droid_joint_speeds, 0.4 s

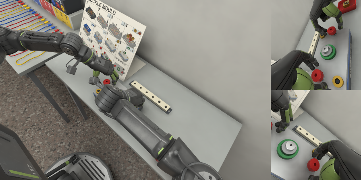R joints 85 29 -88 119 -130 91 -91, 454 -50 88, -1 0 -100, 100 -1 -1, 45, tips 10 17 124, 25 76 126, 5 78 125, -9 40 59, -22 41 52. L joints 76 50 -74 113 75 -61 12, 469 114 89, 1 0 -100, -63 77 0, 46, tips 22 -18 124, 23 -80 126, 5 -77 126, -9 -41 58, -22 -41 53. Torso joints 321. Base. Camera 220 -258 649, 45 36 -82, 67 -74 4

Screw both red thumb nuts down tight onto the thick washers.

[0.18, 0.08, 0.16, 0.08, 0.26, 0.06, -0.15, 0.15, 0.006, -0.034, -0.001, -0.002, 0.032, 0.000, 0.002, 0.034, 0.000, -0.001, 0.001, 0.008, 0.000, -0.001, 0.007, 0.16, 0.03, 0.11, 0.06, 0.15, -0.19, 0.08, 0.13, -0.007, 0.036, -0.001, 0.000, -0.035, -0.003, 0.001, -0.035, 0.001, 0.000, 0.001, 0.009, 0.001, 0.000, 0.007, 0.000, 0.000, 0.000, 0.000]
